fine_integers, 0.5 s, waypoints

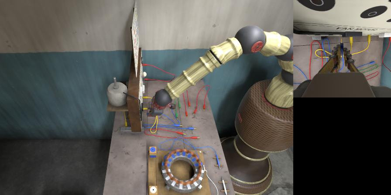R 774 60 82, 21 -40 -89, -1 -91 40, 9. Base. Camera 764 782 984, 3 -68 -73, -100 -1 -3
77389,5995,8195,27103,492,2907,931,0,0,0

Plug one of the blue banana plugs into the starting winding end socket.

77549,5818,8275,27064,495,2880,43,10,-4,0
